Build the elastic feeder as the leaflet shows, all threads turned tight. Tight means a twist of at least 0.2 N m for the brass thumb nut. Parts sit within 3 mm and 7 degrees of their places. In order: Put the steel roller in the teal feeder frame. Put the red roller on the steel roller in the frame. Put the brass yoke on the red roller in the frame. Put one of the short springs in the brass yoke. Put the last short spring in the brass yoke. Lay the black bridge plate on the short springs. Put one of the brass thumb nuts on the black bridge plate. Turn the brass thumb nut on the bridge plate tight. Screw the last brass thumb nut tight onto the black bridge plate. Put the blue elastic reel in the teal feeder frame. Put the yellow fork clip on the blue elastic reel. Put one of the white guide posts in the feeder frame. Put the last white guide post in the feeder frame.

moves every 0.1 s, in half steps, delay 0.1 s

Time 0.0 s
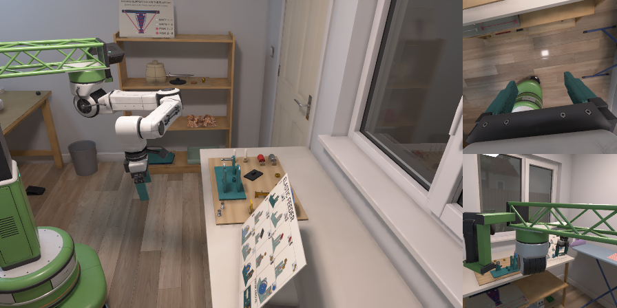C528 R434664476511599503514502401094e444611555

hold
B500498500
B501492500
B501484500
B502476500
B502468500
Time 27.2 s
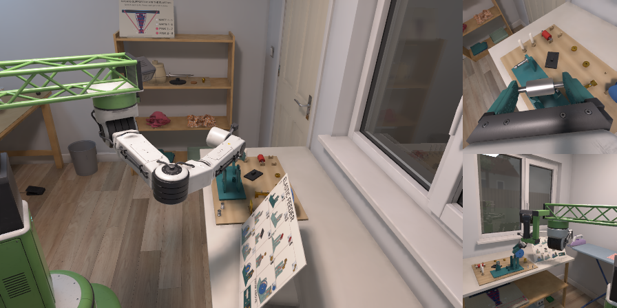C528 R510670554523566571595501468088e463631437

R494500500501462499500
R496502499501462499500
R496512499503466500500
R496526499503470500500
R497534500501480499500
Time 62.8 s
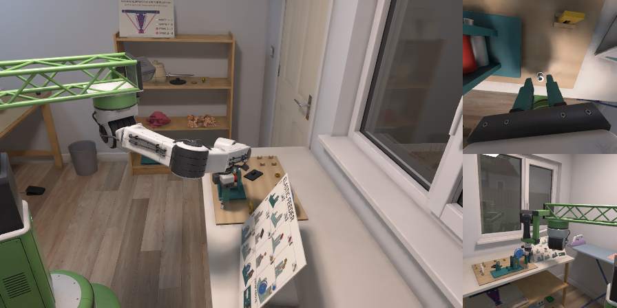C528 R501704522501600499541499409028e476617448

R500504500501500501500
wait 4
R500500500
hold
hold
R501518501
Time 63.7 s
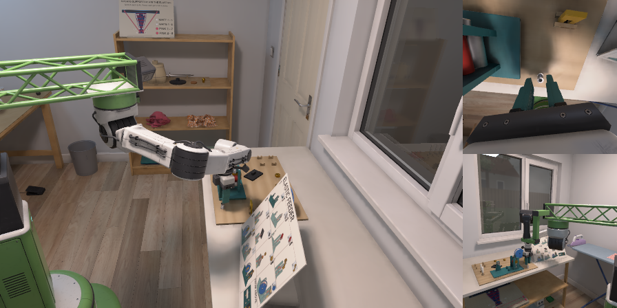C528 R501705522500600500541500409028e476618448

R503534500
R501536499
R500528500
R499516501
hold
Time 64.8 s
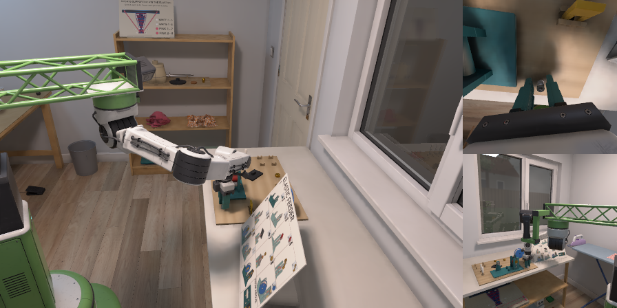C528 R501713522500600499541499409026e477623449

hold
hold
hold
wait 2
R500480500
R500456500500502500500
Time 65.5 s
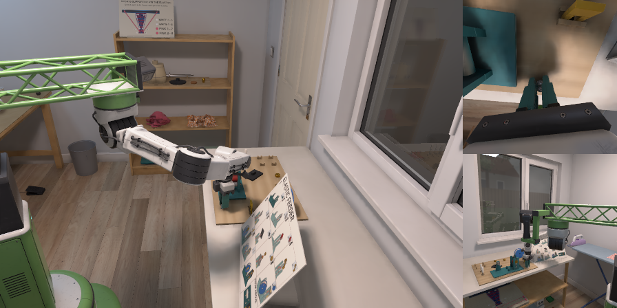C528 R501713522500600499541499409014e477623449

R500434500500504500500
R502422504501508501500
R503412521501512501500
R507410541500514500500
R512418562499516501500
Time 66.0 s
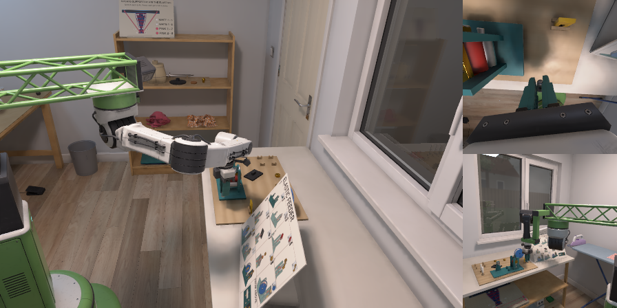C528 R501695524500600500535500406014e476612449

R513428576499518501500
R515438585500518500500
R515446585501518499500
R513468576501518499500
R510494562500516500500
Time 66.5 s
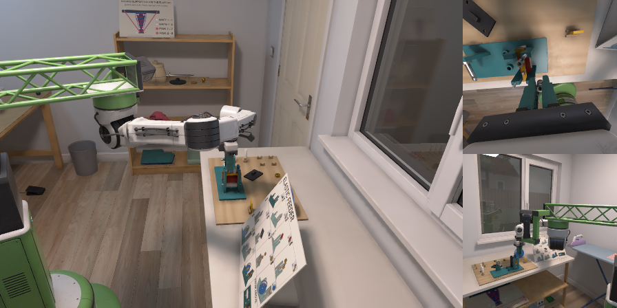C528 R505677543500600500520500402014e485602465

R506518535500510500500
R502530513
R500526500
R500514500
hold
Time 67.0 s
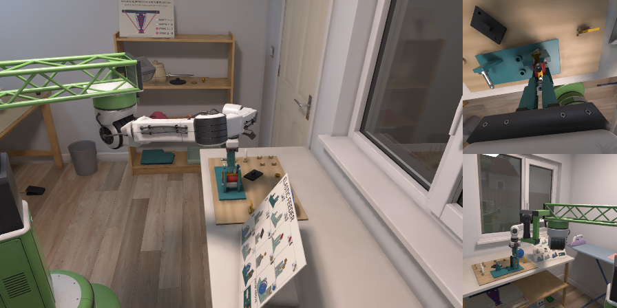C528 R507680552500600500512500401014e490604473

R501502499
hold
R499500499
hold
hold
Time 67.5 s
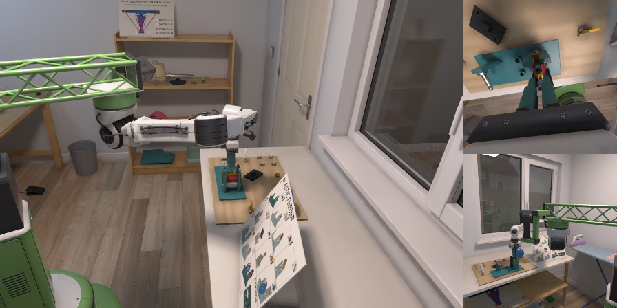C528 R507681552500600500512500401014e490604473

R500500500
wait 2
R500510500
R500520497
R499524499
R500520500
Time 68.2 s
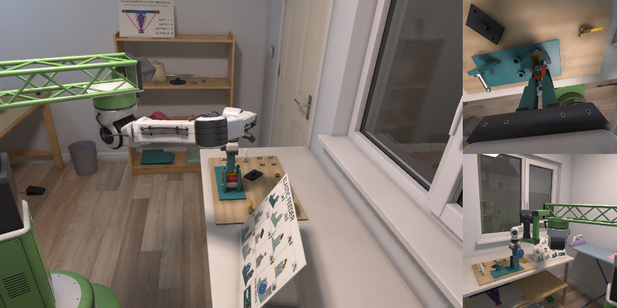C528 R507684551500600500512500401014e490605473

R500516500
R500516500
hold
R500504500
hold
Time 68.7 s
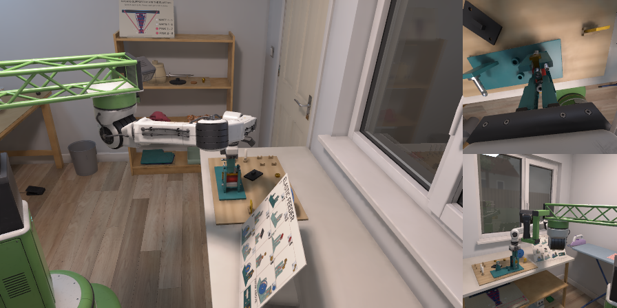C528 R507687552500600500512500401014e491608474

hold
R500500500499500499510
R500500500499500499507
hold
hold
hold
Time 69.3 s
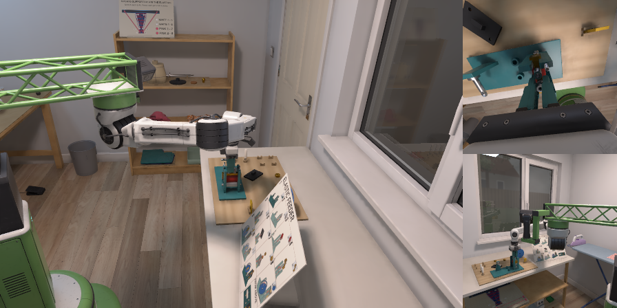C528 R507687552501600499512499401014e491608474

hold
R500488500
R500468500
R506456505503494497500
R520456520505484491500
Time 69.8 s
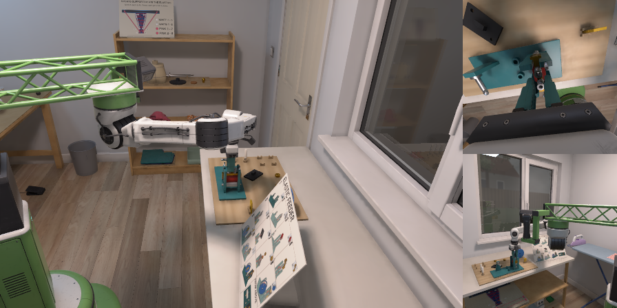C528 R507685552501600499512499401021e490606474

R532468539508478488500
R543488554508472485500
R552502562509470484500
R554508566509470484500
R554508566509470484507
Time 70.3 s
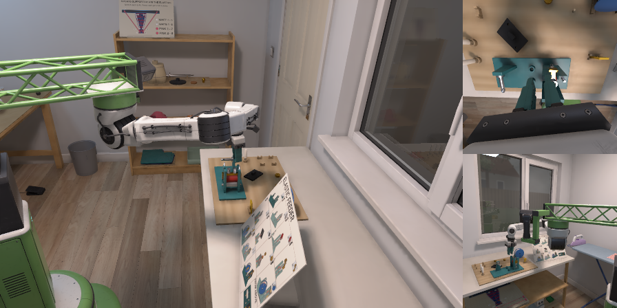C528 R516679562511599507533503406021e492605479

R554510566509468484500
R552514565510468482500
R549520562510470482500
R545530555509470484500
R538546547509470484500
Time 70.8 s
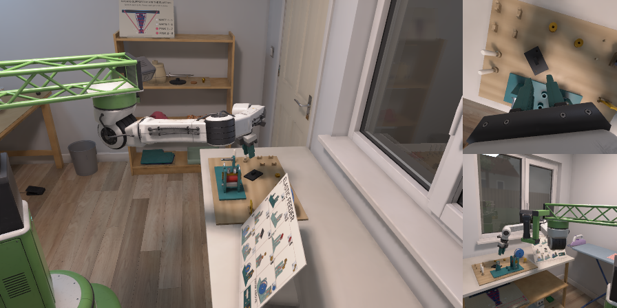C528 R531682580522596519559503419028e497612490

R526562534510472485500
R512572516509476487500
R504568504505484491500
R500554500502492494500
R500532500
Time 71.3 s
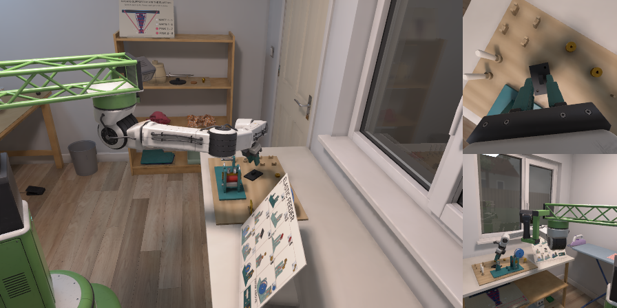C528 R537699587527591531576500435028e498626492

R499518499
hold
R500502500
R500502500
hold
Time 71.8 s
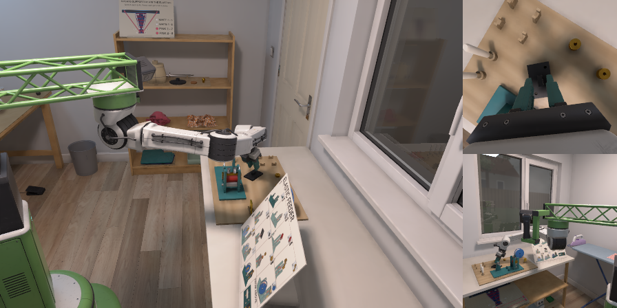C528 R537703587528591532577499436028e498627492

hold
hold
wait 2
R499518501501498501500
R499534504
R502538504
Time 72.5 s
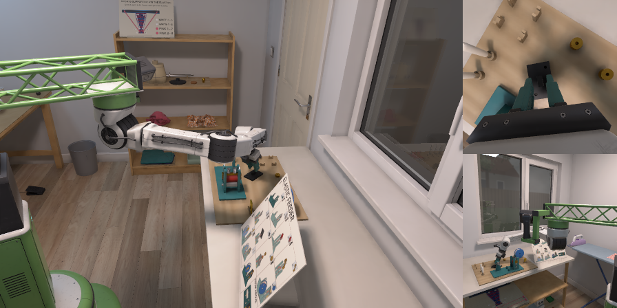C528 R537706587527591533577500436028e498629492

R503528503
R500516500
R499504501
hold
R500498500500500500479
hold
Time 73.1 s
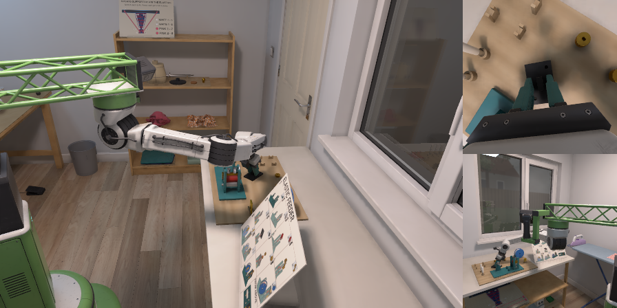C528 R537711588527591533577500436028e497633494

hold
R500500500
hold
hold
hold
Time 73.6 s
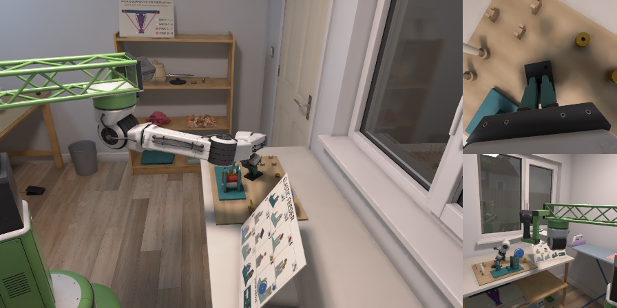C528 R537711588527591533577501436011e497633494

hold
R500478500
R500456500500504500500
R500428500500510500500
R498414496500516500500
R492400488500522500500
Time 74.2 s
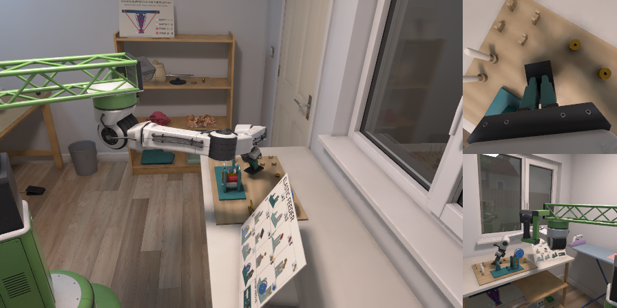C528 R537700588528591532574500433011e498627493

R483400474500528500500
R466412454500534500500
R452428436499538501500
R443444426499540501500
R438454419499540501500
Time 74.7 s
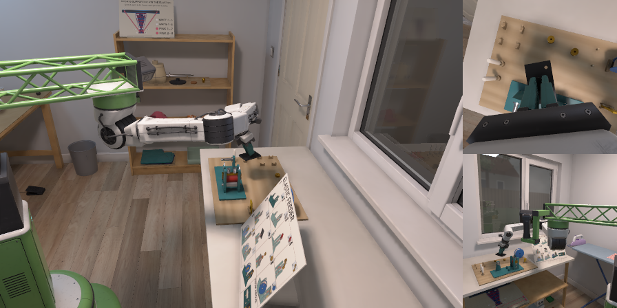C528 R529677577536591522551500414011e495608486

R434462415499538499500
R434466415499538499500
R438472422499536501500
R448482432499532501500e478490459
R468506461499520501500e497530473
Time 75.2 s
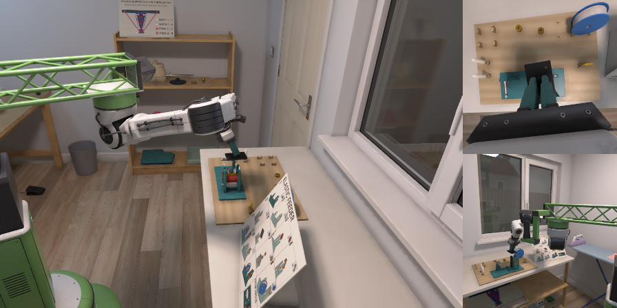C528 R512668555542590508519500402011e486594472

R488526487500510500500e509540492
R499526499
R499514499
hold
R500502500
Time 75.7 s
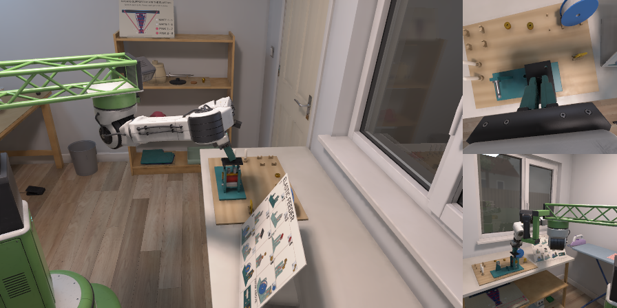C528 R509672552543590505512500401011e486599469

hold
hold
hold
R500500500
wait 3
R500506500500500503500
R500514500
R500518500501500501500
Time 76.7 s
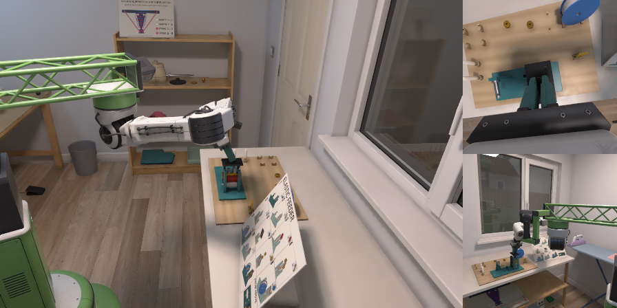C528 R509674552541591505512500401011e487600469

R500516500
R500516500
R500514500
R499514499
R499512499
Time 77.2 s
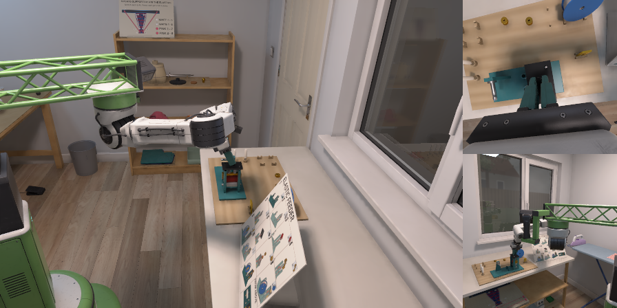C528 R509678552541591505512500401011e487603469

R499508501
hold
hold
R500502500500500500510
R500502500500500500507
hold
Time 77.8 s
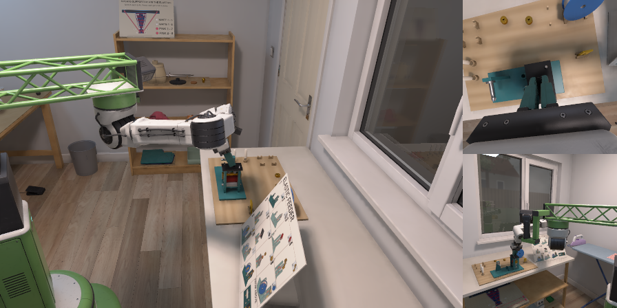C528 R509679552542591505512500401011e488604469

hold
R499496499
R499476499
R503456503499498501524
R528460517497490503500
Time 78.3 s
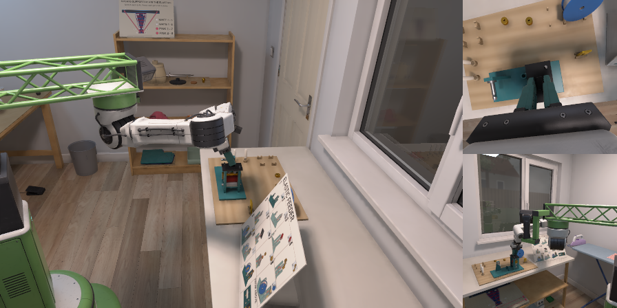C528 R509677552542591505512500401018e487603469

R556478533499482504500
R577504546498476506500
R586522554498474506500
R590532555498474506500
R591532554498476506500
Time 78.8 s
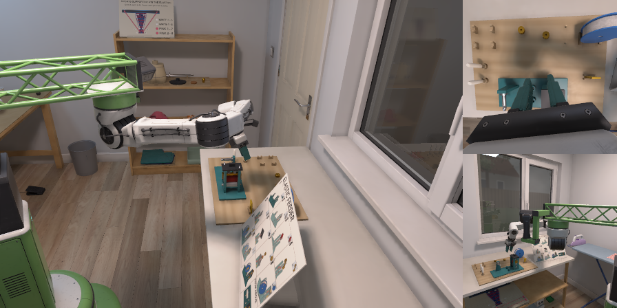C528 R527676563535593510530499405036e491605475

R591534554498476506500
R590534555499476504500
R590534555497476503500
R588536554496476504500
R587540553498476506500
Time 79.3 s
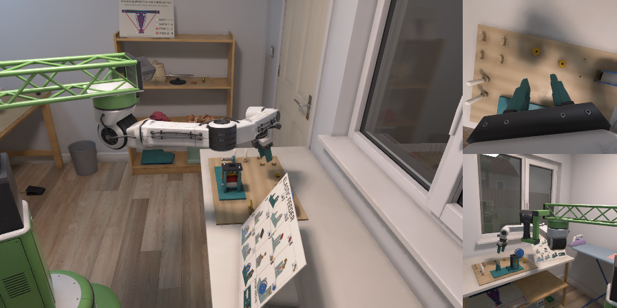C528 R551685577527595515551499414042e498618493

R580546549499476504500
R559560536497478503500
R537572522499482501500
R516566509500488500500
R503550503
